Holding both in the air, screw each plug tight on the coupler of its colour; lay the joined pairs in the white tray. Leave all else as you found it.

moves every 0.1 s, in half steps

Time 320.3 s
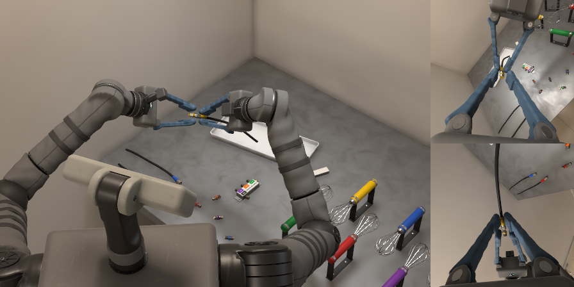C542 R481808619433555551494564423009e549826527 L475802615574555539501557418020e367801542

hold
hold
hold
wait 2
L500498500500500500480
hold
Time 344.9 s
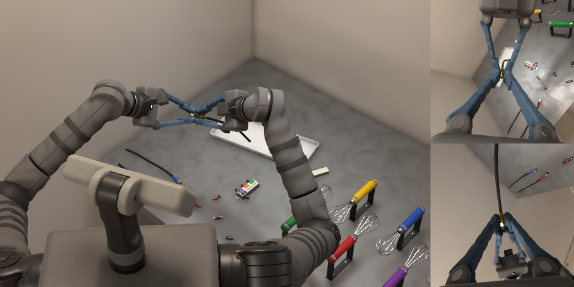C542 R478806618433555551494564423010e549825527 L475802614574555540480574435008e368801541

L500500500619588562500
L500500500621588563500
L500500500620590565500
L500498500620590565500
L500498500620590565500
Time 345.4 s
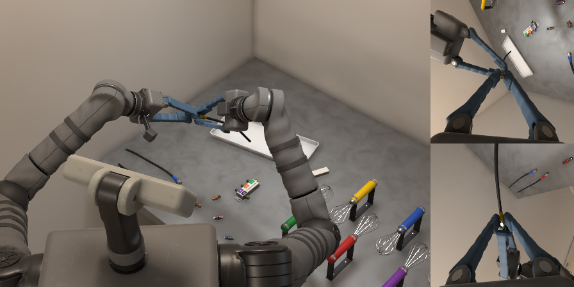C542 R478806618433555551494564423010e549825527 L475802614573555539433569527008e368801542

L500498500621590563500
L500500500621588563500
L500500500621588563500
L500500500621588563500
L500498500621590563500
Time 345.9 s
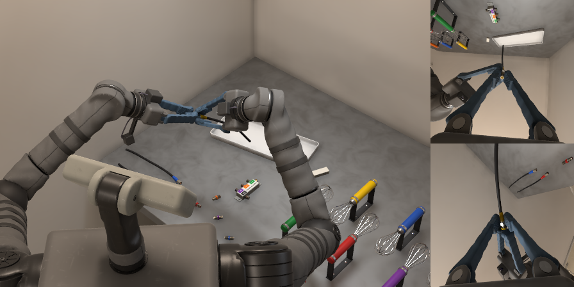C542 R478806618433554551494564423010e549825527 L475802614573555540457492590008e367801542

L500498500621590563500
L500498500621590563500
L500498500622590564500
L500500500622590564500
L500500500621590563500
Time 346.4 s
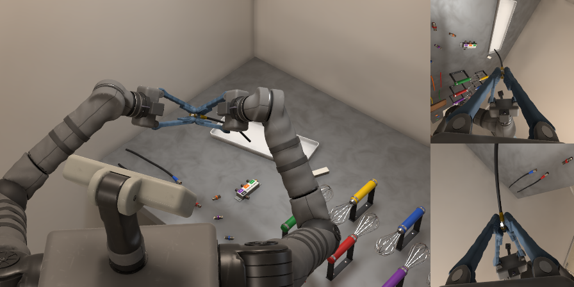C542 R478806618433554551494564423010e549825527 L475802614574555540528422557008e367800542

L500500500621588563500
L500500500621588563500e504506500
L500498500621590563500
L500498500621590563500
L500500500621590563500
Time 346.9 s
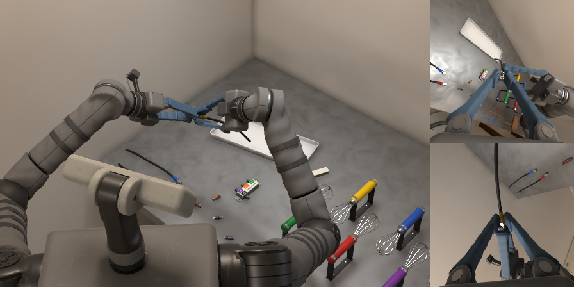C542 R478806618433555551494564423010e549825527 L475802614573555539568437463008e367800542

L500500500621590563500
L500500500615586561500
L500500500585564544500
hold
L500500500522516510500
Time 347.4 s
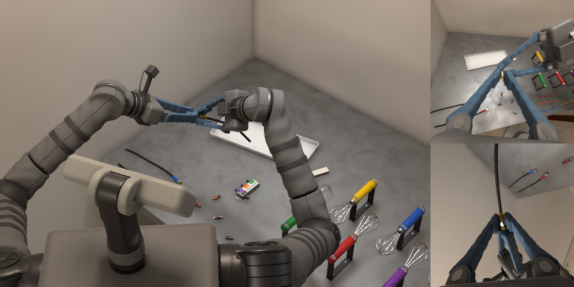C542 R478806618433555551494564423010e549825527 L475802614574555539550495413008e367800542

hold
hold
hold
L500500500498498499510
L500500500489492495509
L500500500459470479500
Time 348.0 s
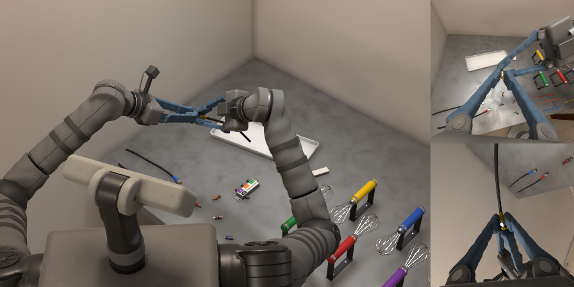C542 R478806618433555551494564423010e549825527 L475802614574555540550496413008e367800542

L500500500427444462500
L500500500401426447500
L500500500388416441500
L500500500385414439500
L500500500383412439500
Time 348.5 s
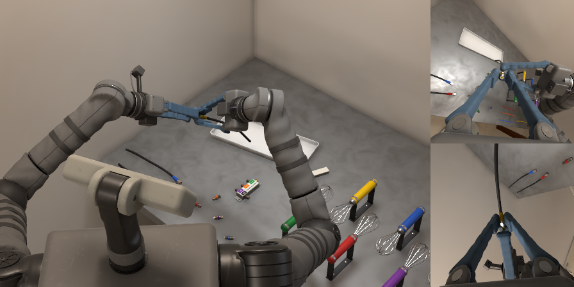C542 R478806618433555551494564423010e549825527 L475802614574555540568437462017e367800542

L500500500381412438500
L500500500381412438500e503506499
L500500500381412438500
L500500500381412438500
L500500500381412438500
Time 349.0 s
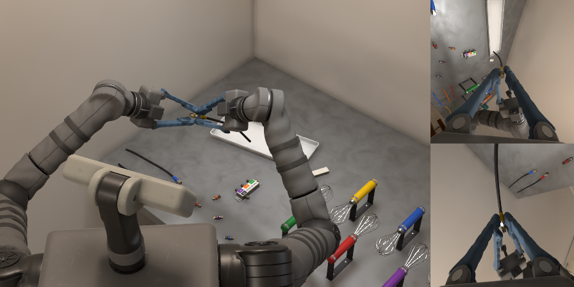C542 R478806618433555551494564423010e549825527 L475802614573555540529421554017e367801542

L500500500381412438500
L500500500381412438500
L500500500381412438500
L500500500381412438500
L500500500381412438500
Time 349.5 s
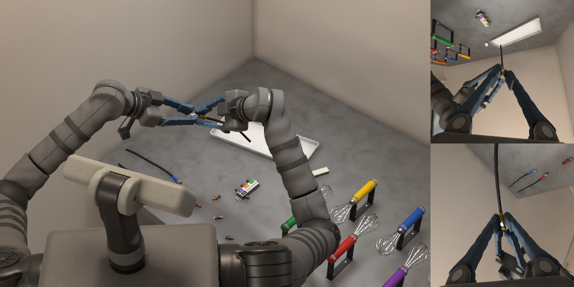C542 R478806618433555551494564423010e549825527 L475802614573555540461487591017e367801542

L500500500381412438500e503506499
L500500500381410438500
L500500500381412438500
L500500500381412438500
L500500500382412436500
